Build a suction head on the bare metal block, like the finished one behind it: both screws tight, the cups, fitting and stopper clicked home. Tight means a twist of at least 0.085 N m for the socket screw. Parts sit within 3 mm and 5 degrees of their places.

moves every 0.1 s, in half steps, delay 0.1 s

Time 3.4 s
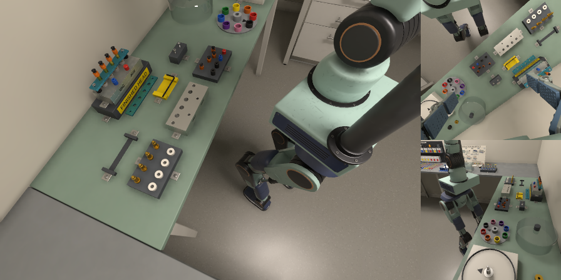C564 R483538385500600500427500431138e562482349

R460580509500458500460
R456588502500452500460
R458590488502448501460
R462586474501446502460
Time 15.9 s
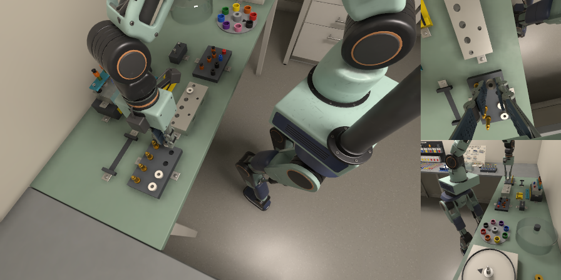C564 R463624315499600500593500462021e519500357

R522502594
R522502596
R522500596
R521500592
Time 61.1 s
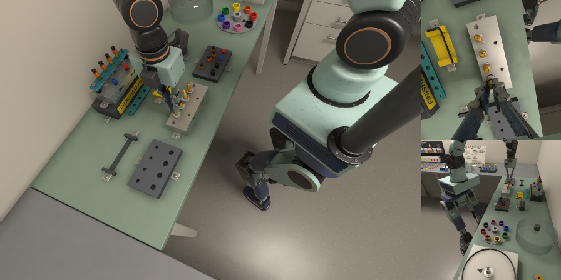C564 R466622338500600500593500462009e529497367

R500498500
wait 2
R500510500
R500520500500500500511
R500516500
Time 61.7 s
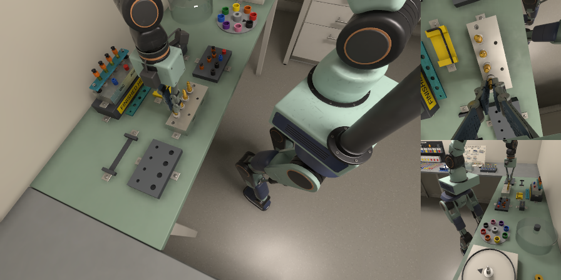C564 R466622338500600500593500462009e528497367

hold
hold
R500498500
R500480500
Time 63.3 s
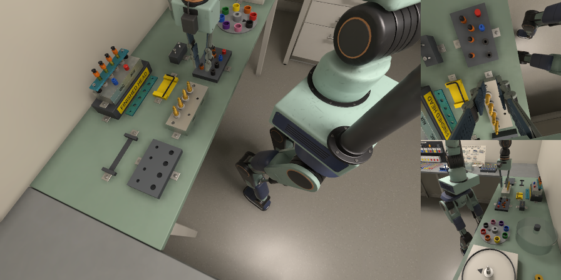C564 R487615374499600499593501462025e555488371

R525546543
R511556520
R503552505
R500530500
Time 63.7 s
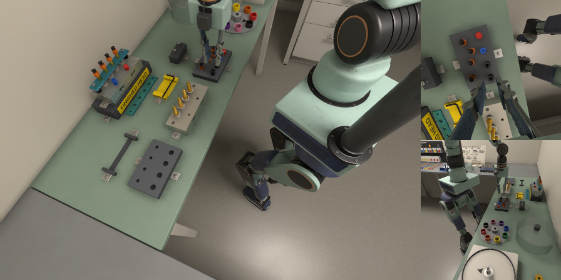C564 R494624383499600499593500462025e555490377

R501510498
R501500498
hold
hold
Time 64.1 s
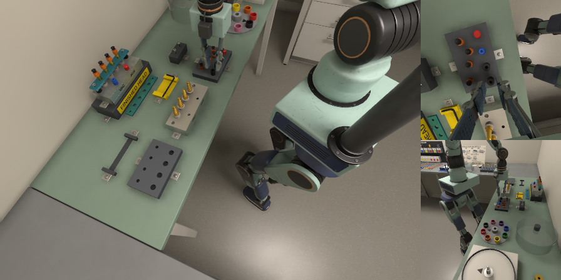C564 R494628383500600500593500462025e552492379

hold
hold
R498512499
R499526498
R501528498
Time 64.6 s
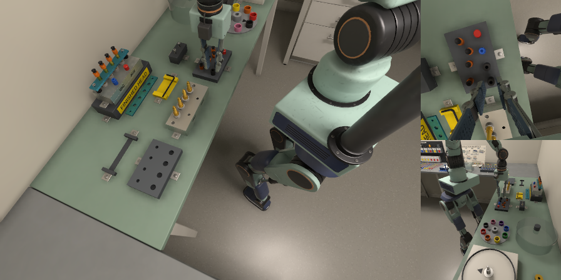C564 R493629383500600500593500462025e552492380

R500522500
hold
R500502500
hold
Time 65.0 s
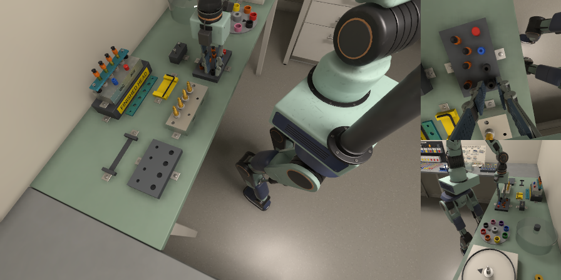C564 R493633383500600500593500462025e548494382

R500500500500500500475
hold
R500500500
hold
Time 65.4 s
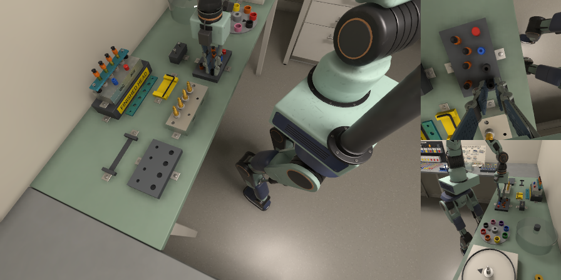C564 R493633383500600500593500462016e549494382

hold
hold
hold
hold
R500472500
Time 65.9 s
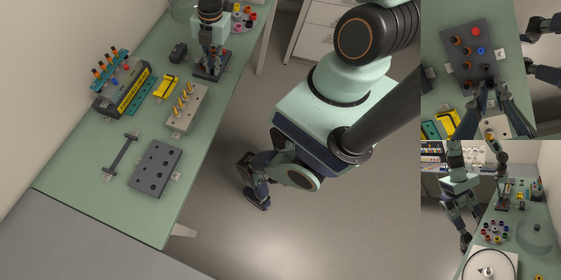C564 R493633383500600500593500462016e549494382

R500440500
R499418496
R495416488
R482436468
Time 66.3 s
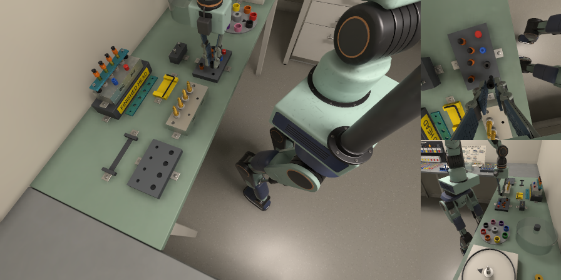C564 R493622383499600500593501462016e555490376

R468462445
R455484424
R448494414
R446500407
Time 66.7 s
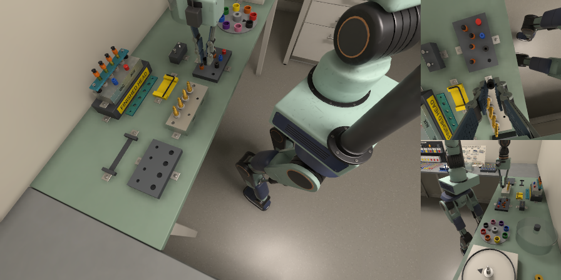C564 R487612372500600500593500462016e555487368

R446500407
R446500407
R447500410
R447502410
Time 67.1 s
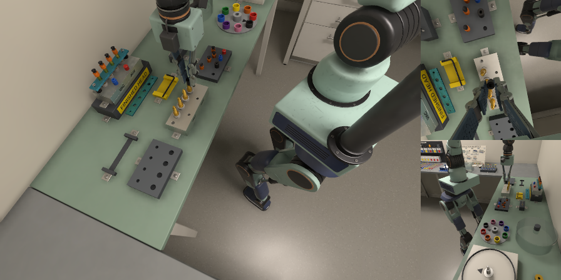C564 R476612352500600500593500462016e544490368

R450506415
R461526432
R474546455
R486554477
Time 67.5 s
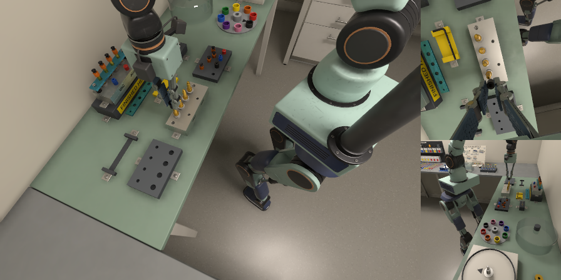C564 R465615335501600501593500462016e531495365

R496552493e468526509
R500532500e483516510
hold
hold
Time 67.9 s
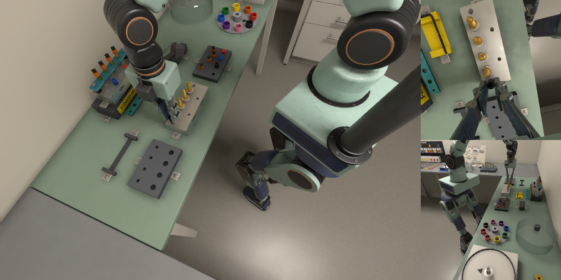C564 R463625332500600500593500462016e523500366

hold
hold
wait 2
R500508500
R500516500
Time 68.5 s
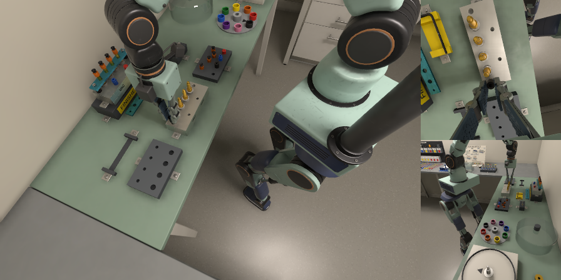C564 R463625332500600500593500462016e523500366

R502518501
R501516502
R499510502
hold
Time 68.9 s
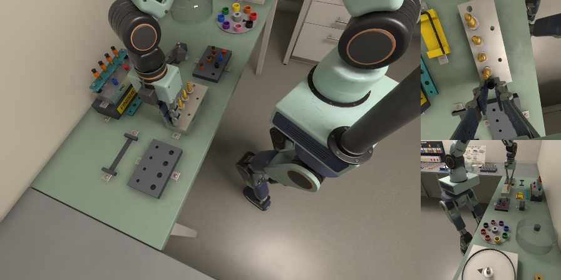C564 R464628332500600500593500463016e522501366

R500510500
hold
R500508500
R499500502
R499492502
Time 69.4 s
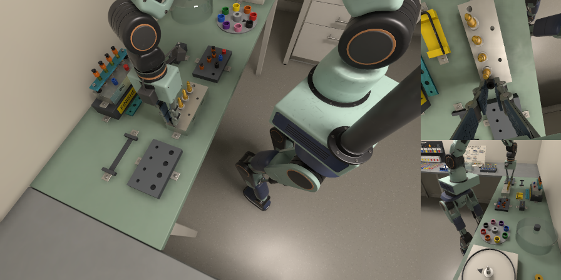C564 R464628332500600500593500463016e522501366

R500490500
hold
hold
hold
hold
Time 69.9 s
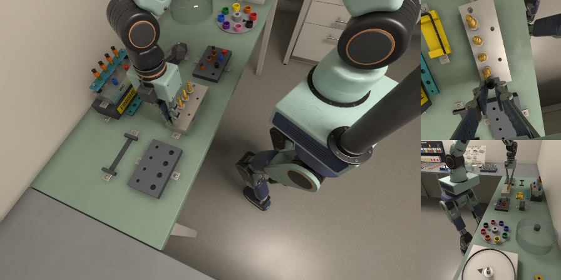C564 R464626332500600500593500462016e523501366

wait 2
R500502500
R500506500500496500500
R500512500500484500500
R500514500500474500500
R500510500500480500500
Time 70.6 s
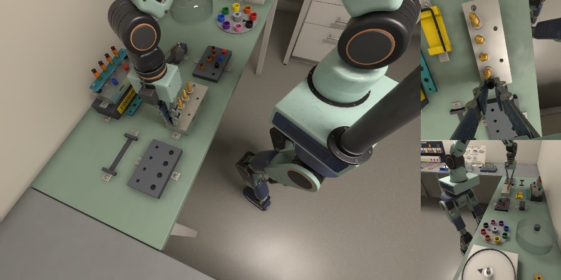C564 R463628332500600500595500470016e522501367

hold
hold
R500502500500500500510
hold
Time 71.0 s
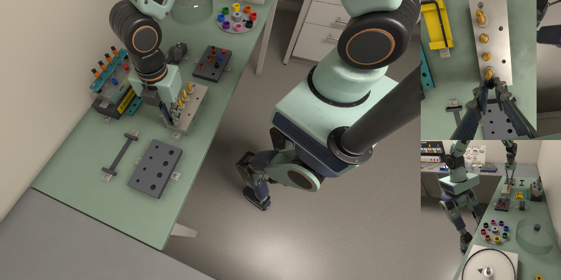C564 R463629332499600500597501476016e521502367

hold
hold
R500494500
R500474500
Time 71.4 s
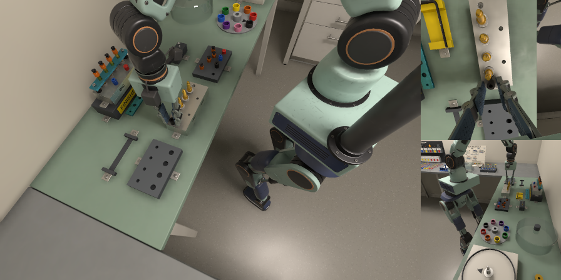C564 R464629332500600500597501476026e521502367

R501450502
R508440515501502498500
R518442532501504498500
R533462560500506500500
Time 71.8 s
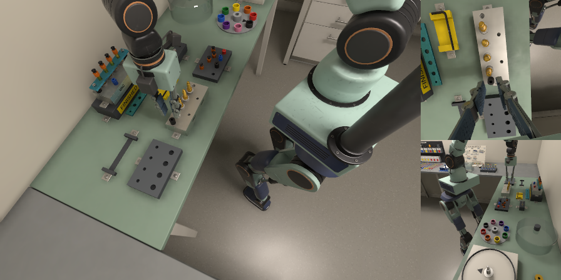C564 R465618334500600500597500475026e527498367

R547486582498508499500
R552498592499510498500
R553502597501510498500
R553500595502510501500
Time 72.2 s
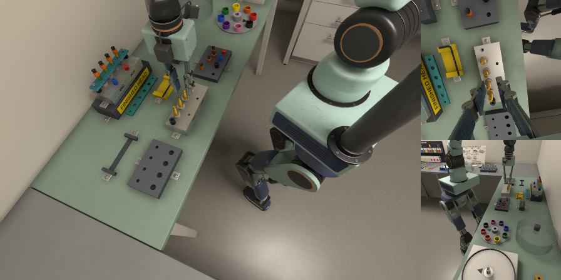C564 R474615352500600499595500469026e540492370

R553500595500510500500
R553500595501510498500
R553502597501510498500e543494510
R553502597502510499500e540496512
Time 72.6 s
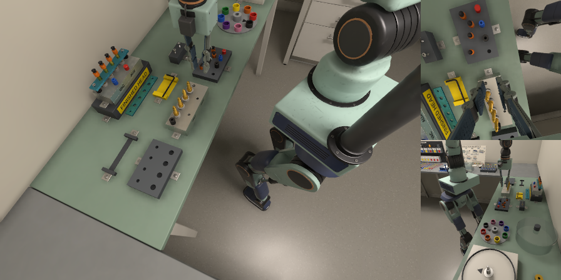C564 R486615372499600499592500462026e553488371

R550504592502510499500
R539522572502508499500
R527544550501506498500
R514556525
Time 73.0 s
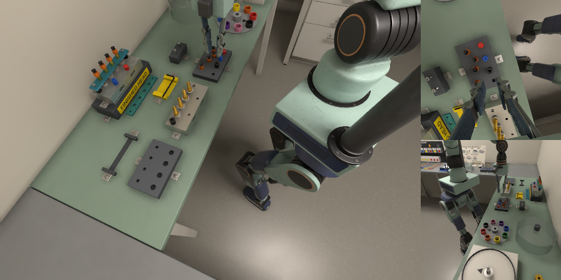C564 R496618389500600500590500456026e559488375

R504556507
R501534498502500501500
hold
R500500500
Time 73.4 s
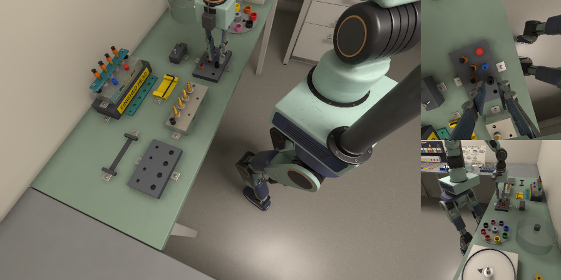C564 R497628391500600499589500455026e556493382

hold
R498502499
R500512500
R500524500
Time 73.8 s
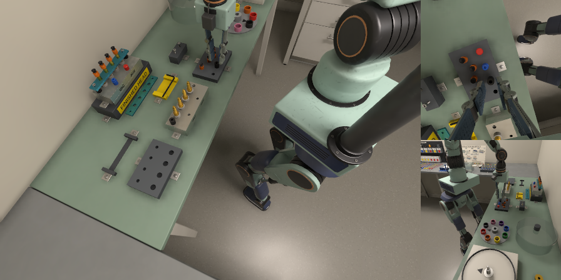C564 R497628391500600500589500455026e555493382

R500526500
R498520499
R500510500
R500504500
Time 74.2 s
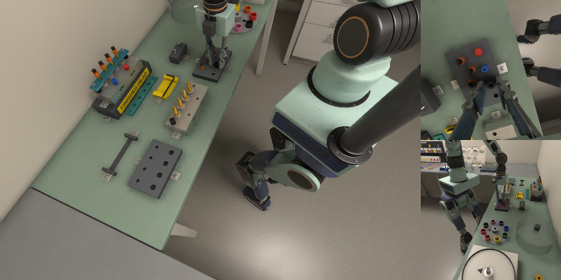C564 R497633391500600500589500455026e552495385

hold
R500500500500500500474
hold
hold
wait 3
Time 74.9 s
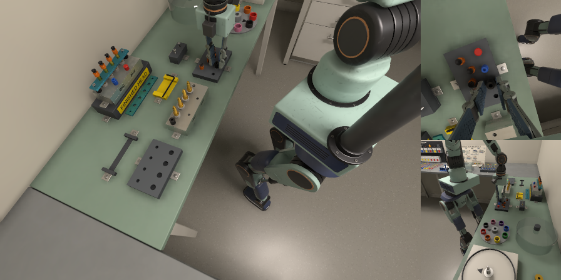C564 R497633391500600500589500455020e552495385

hold
hold
hold
hold
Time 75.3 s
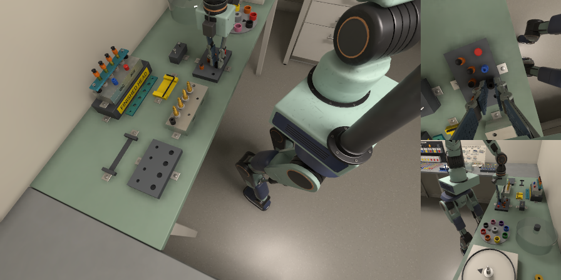C564 R497633391500600500589500455016e552495385

R500472500
R498442499
R496424493
R487426482
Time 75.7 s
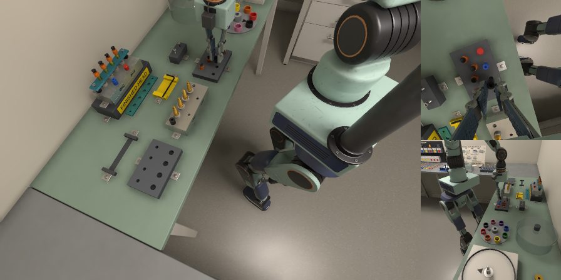C564 R497625391500600500589500455015e556492381

R470448460
R452474438
R439492424
R438502421
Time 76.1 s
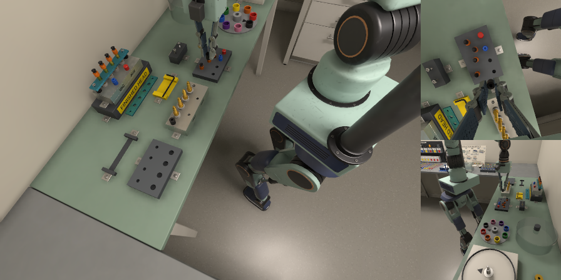C564 R489615381500600500589500455015e557489373

R447516432
R457530448
R474544467
R489546486
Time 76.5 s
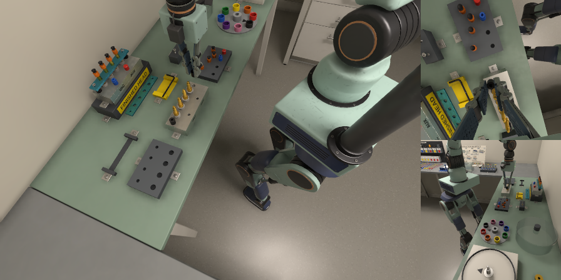C564 R478620368501600500589499455015e545492375

R499530498
hold
hold
hold
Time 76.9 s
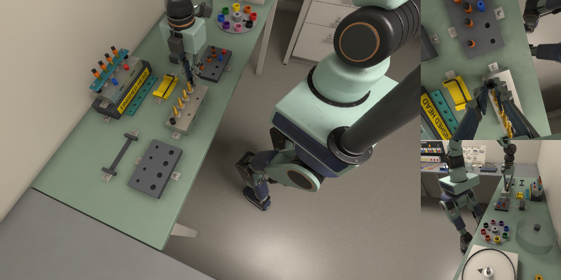C564 R477625367500600500589500455015e540495377

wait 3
R501508498
R501516498
R501518498
R502516501
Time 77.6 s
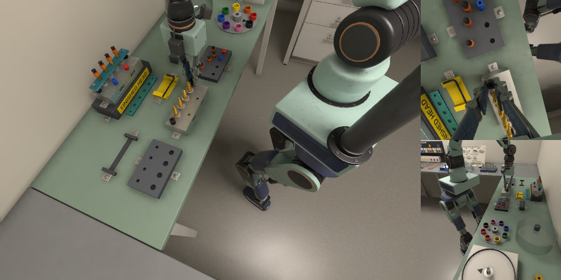C564 R477627367500600500589500455015e540495377

hold
R500504500
hold
hold
R500504500500500500510
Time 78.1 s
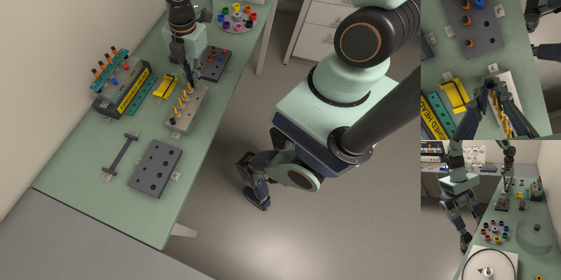C564 R478628367500600500589500455015e539496378

hold
hold
hold
R500486500
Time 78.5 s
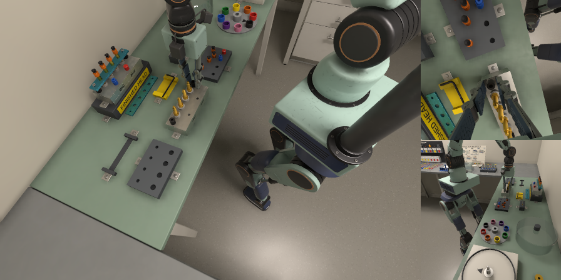C564 R478629367500600500589500455026e538496378

R500464500
R495446503500506500500
R486438511500516500500
R467450526500540500500e509494496
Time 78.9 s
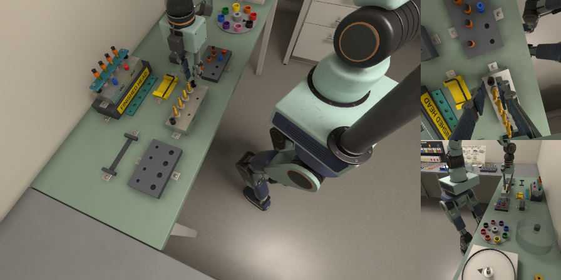C564 R477622367500600500589500453026e542494375

R444470542498570499500
R425490555498590499500
R418498559500598500500
R420500560500598500500
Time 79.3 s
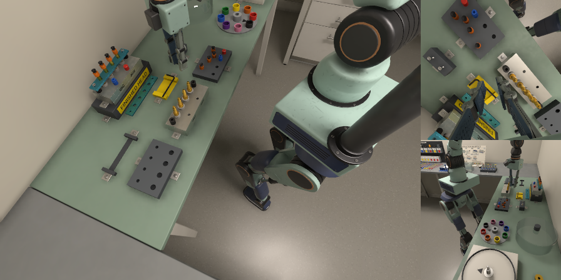C564 R466615375500600499558499418026e539495376

R420500560500600500500
R425510555502592501500
R436522548501580502500
R454544535501556502500
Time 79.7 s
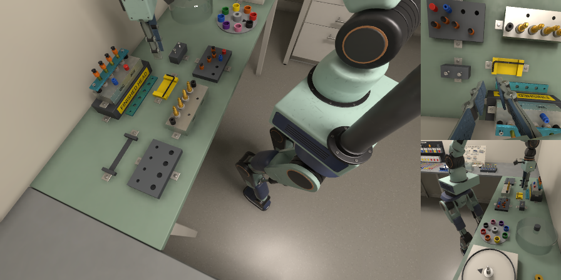C564 R449615388501600499489499401026e525504378

R478568519501528502500
R493578504501510502500
R500568500
R501544498
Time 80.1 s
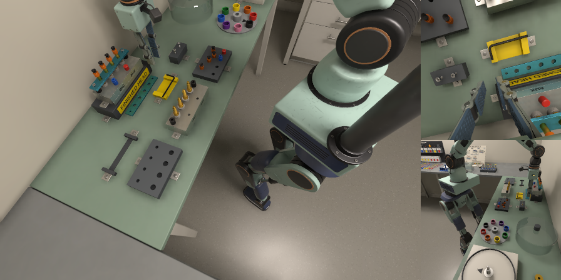C564 R443628393500600500462500407026e517512380

R500520500
hold
hold
hold
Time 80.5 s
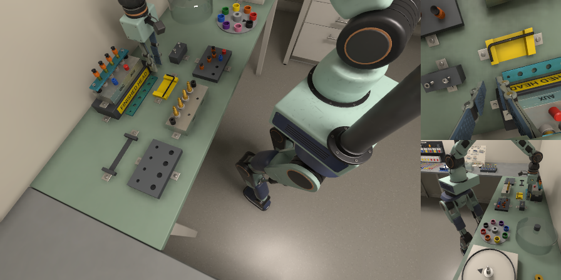C564 R443634393500600500462500407026e515515381

hold
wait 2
R501514502
R501528504e492518512
R499526504
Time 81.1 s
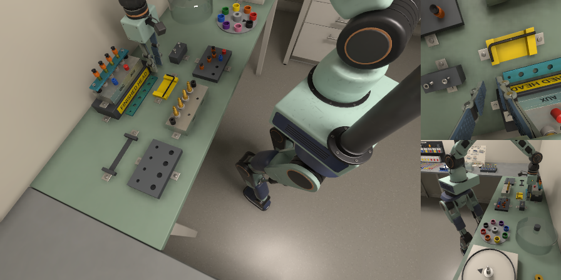C564 R443636393500600500463500407026e515515381

R498512501500500500500
R497504495
R495502488
R489502474
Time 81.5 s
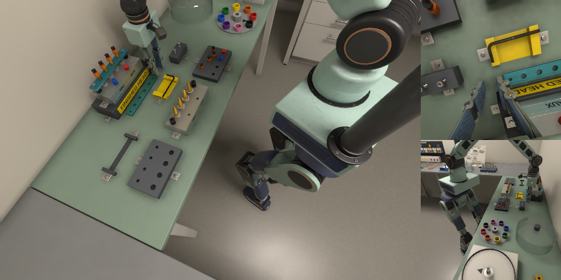C564 R443639393500600500463500407026e513517383

R485500458
R481500451
R480500448
R480502448
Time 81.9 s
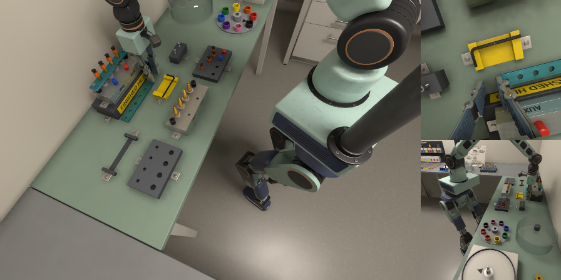C564 R439638384500600500463500407025e511517379

R480504448
R482506449
R482506449
R480506448
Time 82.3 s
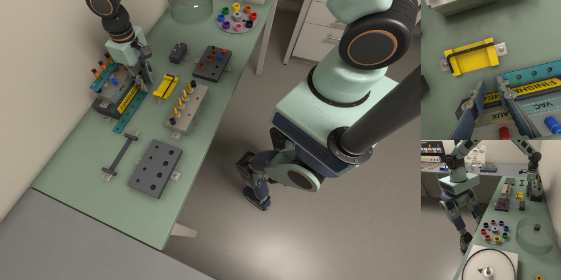C564 R435638373500600500463500407026e507518373

R481506451
R482506453
R485506458
R491506474
